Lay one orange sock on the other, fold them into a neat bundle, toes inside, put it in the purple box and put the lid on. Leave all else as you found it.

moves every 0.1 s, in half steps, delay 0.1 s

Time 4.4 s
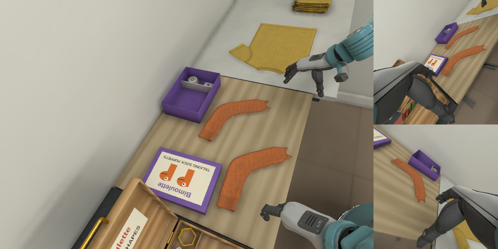C551 R572656401500600500426500568096t515488623i521606624m504606625e646619431 L535642285500600500573500432096t515512623i521394624m504394625e571642218

hold
R500494500 L502496499
R502482499e497510495 L502484499e490498506
R503466498501500502500e498508489 L502466499501500502500e485486509
R503452498e502496485 L503452498e487470506
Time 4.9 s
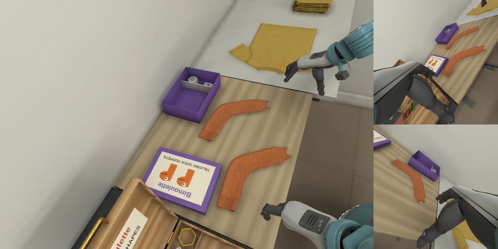C551 R572653401500600500426500568096t515488623i521606624m504606625e645620431 L535639285500600500573500432096t515512623i521394624m504394625e570642219

R502444499e500484481 L503446498e487458506
R499446498e499482479 L500446500e485456507
R499454498e503480482 L498452501e492458502
R500456500e506476482 L500456500e497456499
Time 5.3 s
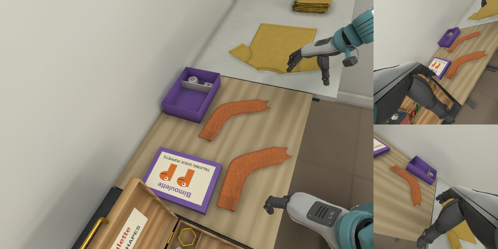C551 R572641400499600500426499568096t515488623i521606624m504606625e645617427 L535628284499600501573501432096t515512623i521394624m504394625e567634220

R500458500e506474482 L500458500e501458497
R498460501e506476482 L500458500e501456497
R498460501e503478482 L498458501e501456497
R500462500e503480482 L498462501e500460500
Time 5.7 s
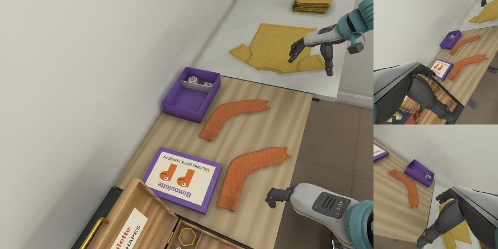C551 R572631400499600500426499568096t515488623i521606624m504606625e647611422 L535617284499600500573501432096t515512623i521394624m504394625e566622220

R498466501e502482480 L498464501e500462500
R499472503e502488480 L498470501e502464499
R499484503499500498500e500502481 L497482502499500498500e501478502
R498498501e496512486 Le498496504
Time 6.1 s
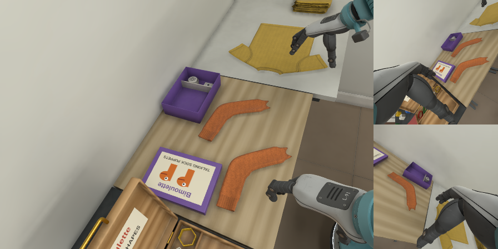C551 R572625401500600500426499568096t515488623i521606624m504606625e647608419 L535611285500600500573500432096t515512623i521394624m504394625e567616220

Re497510495 L498500501
hold
hold
hold
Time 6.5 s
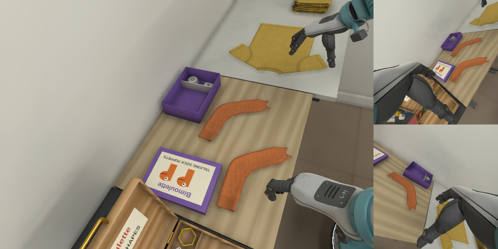C551 R572626401500600500426500568096t515488623i521606624m504606625e647610417 L535611285500600500573500432096t515512623i521394624m504394625e566615220

B501502499
B504509497
B510520493
B515532489
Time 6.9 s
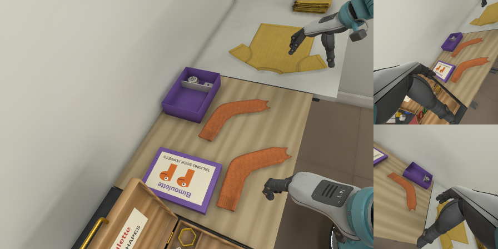C551 R569625400500600500427500568096t515488623i521606624m504606625e644610416 L531611285500600500573500431096t515512623i521394624m504394625e561615220

B520541485
R497500499 L497502499 B523548483
B526553481
B527556480
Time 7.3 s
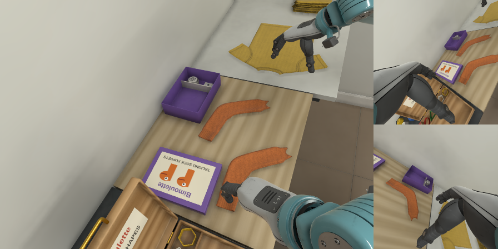C551 R553625397500600500431500572096t515488623i521606624m504606625e628610409 L508611284500600500569500428096t515512623i521394624m504394625e536615218

B527557479
B526555480
B525550482
B522543484
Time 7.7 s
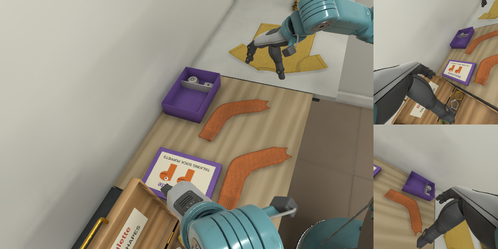C551 R533626395500600500435500576096t515488623i521606624m504606625e609610402 L482611284500600500565500424096t515512623i521394624m504394625e505615217

B517535487
B512526490
B507516494
hold
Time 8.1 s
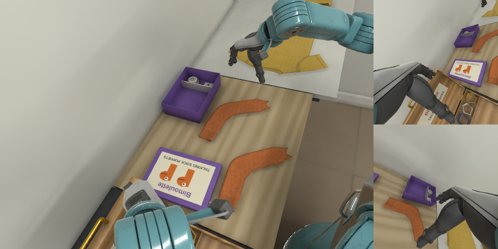C551 R523626394500600500438500578096t515488623i521606624m504606625e600610399 L468612286500600500562500422096t515512623i521394624m504394625e490615217

hold
hold
hold
hold
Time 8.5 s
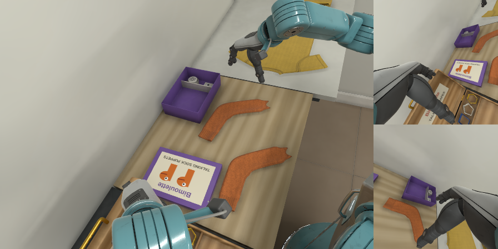C551 R524625394500600500438500578096t515488623i521606624m504606625e600610399 L469611286500600500562500422096t515512623i521394624m504394625e490615217

hold
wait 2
L498504501
L497508502501502497500
L492516502503502493500
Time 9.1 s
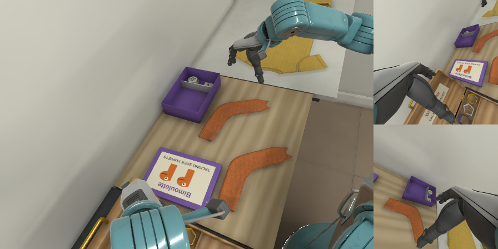C551 R523626394500600500438500578096t515488623i521606624m504606625e600610399 L468612286500600500562500421096t515512623i521394624m504394625e490615217

L487524506505504492500e501528506
L486532511506506491500e499536514
L484538517507506489500e499542517
L484546524508510486500e497546523
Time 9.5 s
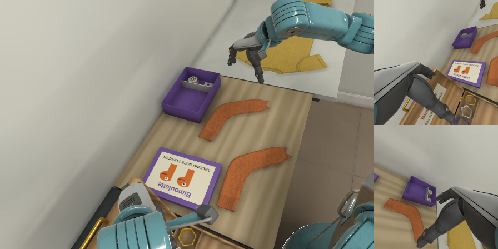C551 R523625394500600500438500578096t515488623i521606624m504606625e600610399 L466616287506600503560499420096t515512623i521394624m504394625e490620218

L486554534508514486500e497552530
L489558547510516485500e496554540
L494562560511520487500e496556547
L504564575511524487500e493556558
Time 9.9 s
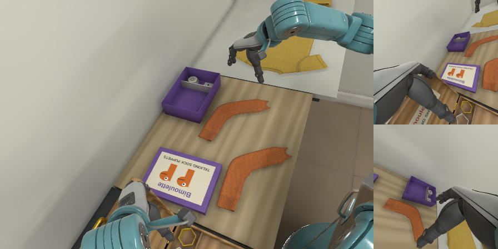C551 R523625394500600500438500578096t515488623i521606624m504606625e600610399 L464629296519598508550498413096t515512623i521394624m504395626e489633227

L511564592512528488500e492554571
L521558604511532491500e491548581
L535552615509536495500e491540590
L547544624508540498500e493530596
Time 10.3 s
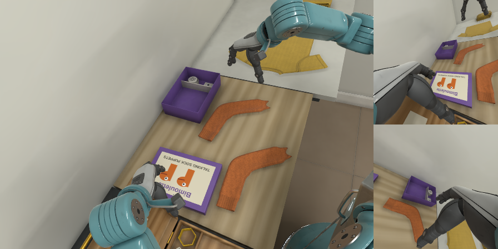C551 R523626394500600500438500578096t515488623i521606624m504606625e600610399 L468642316528595510530501405096t515512623i521394624m504394625e487643244

L556536627508542502500
L568526627509542506500
L575518623506542510500e498502600
L580512615506544513500e497492595
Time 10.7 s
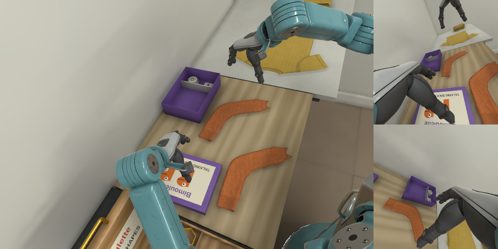C551 R523626394500600500438500578096t515488623i521606624m504606625e600610399 L481649343529596506499506400096t515512623i521394624m504394625e486646266

L581508605505542516500e501484591
L579504592504538518500e504480584
L574500579504536521500e506476576
L567500567503532520500e507474566
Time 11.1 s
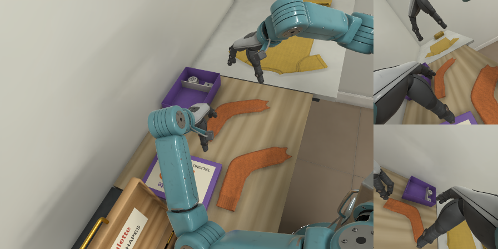C551 R523625394500600500438500578096t515488623i521606624m504606625e600610399 L497650364517598500468506405096t515512623i521394624m504394625e487641284

L558500556503526517500e508474556
L549500543503522517500e508478544
L539500533502518515500e506482536
L525500522502512511500e504486526
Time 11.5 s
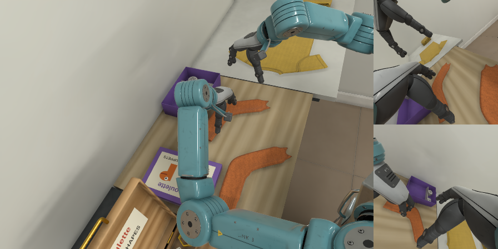C551 R523625394500600500438500578096t515488623i521606624m504606625e600610399 L507650374505600500452502413096t515512623i521394624m504394625e488637293

L514500512501508506500e504492514
Le501496506
L503500501
hold
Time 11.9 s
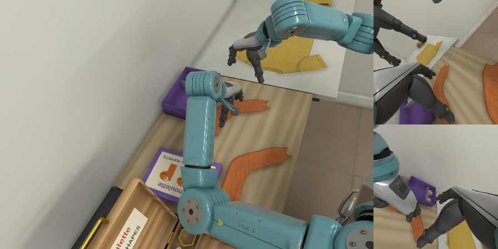C551 R523625394500600500438500578096t515488623i521606624m504606625e600610399 L511650378500600500446500416096t515512623i521394624m504394625e489635297

hold
R504508502500496500500t500501501i500499501m500498500 L496504500t500499500i500501500m500502500
R508520509500488500500t500507501i500493501m500493500e524504516 L490510503t500493501i500507501m500507500
R515536517500480500500t500511501i500488501m500488500e544508527 L484516508t500489501i500512501m500512500
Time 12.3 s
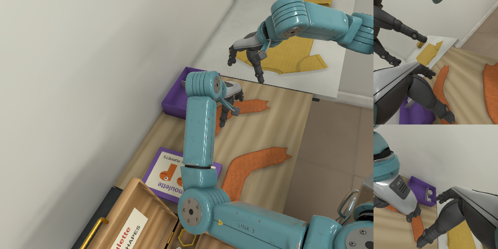C551 R524626395500600500437500578096t515488623i521605624m504606625e600610400 L511650378500600500446500416096t515512623i521395624m504394625e489636296

R521546523500472500500t500514501i500486501m500488500e553522529 L478522511t500485501i500514501m500512500
R523556526500468500500t500513500i500488500m500488500e558536526 L477524512t500487500i500512500m500512500
R524560528500466500500t500512500i500489500m500488500e559544520 L475526513t500488500i500511500m500512500
R526558527498464501500t500513500i500490500m500488500e558550514 L473526514t500487500i500511500m500512500
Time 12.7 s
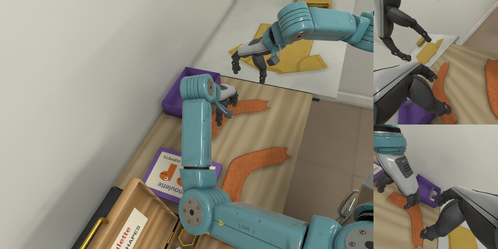C551 R528637400500600500422500562069t515505624i521588626m504590625e614617406 L506655380500600500446500416069t515495624i521412626m504410625e490636297

R526558527498464501500t500506500i500496500m500490500 L472526512t500494500i500511500m500512500
R524560528500466500500t500504500i500495500m500495500 L472526512t500496500i500505500m500505500
R524560528500466500500t500498500i500499500m500500499 L472526512t500497500i500504500m500505500
R524560528500466500500t500508499i500493499m500498499 L474526511
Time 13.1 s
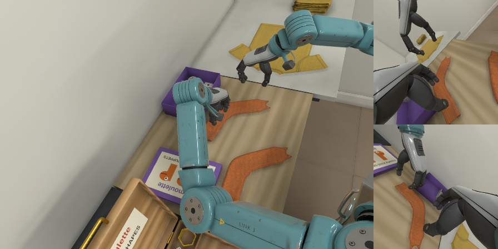C551 R533650405500600500408500540051t515513624i521580626m504579625e625626408 L500661383500600500446500416049t515486624i521423626m504422625e490637298

R525560529500464500500t500501500i500498500m500498500 L474526511t500496500
R526560527500464500500t500507499i500495499m500497500 L473526514t500493499i500506499m500503499
R526560527500466500500t500499500i500501500m500499500 L473528514t500499500i500500499m499500500
R522560524500470500500 L478532511498500501500i500499500m500499500
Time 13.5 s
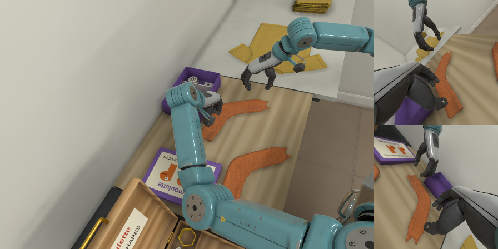C551 R538661410500600500402500518045t515517624i521576625m504578625e632630408 L495666385500600500446500416042t515482624i521426625m504425625e491637299

R517562520500476500500m500501501 L481540507t500502500
R509562511500484500500 L487548506
R505560504 L495554503
R501546502500498500500 L498544501
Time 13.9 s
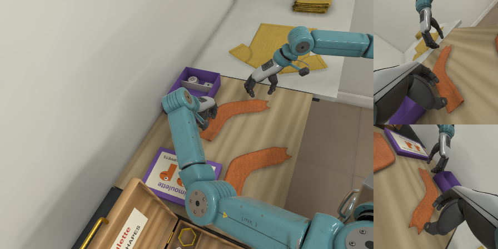C551 R542674415500600500400500500046t515516624i521577625m504578625e636634407 L491674387500600499446499416043t515482624i521424625m504424625e493637301

R500532500 L500530500
R500514500 L500516500
R502506499
hold
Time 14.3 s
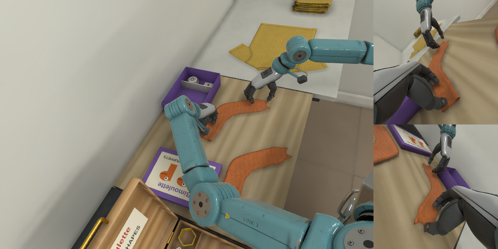C551 R542681415500600500400500499046t515516624i521577625m504578626e636637405 L491681387500600499446500416043t515482624i521424625m504424625e494640301

hold
R497502495t500503500i500498500m500496499 L496502493t500497500i500503500m500503500
R494508490t500504500m500498499 L491508489t500496500m500501500
R495516491t501516498i500490499m500494499 L492516491t501484497i500510498m500505499
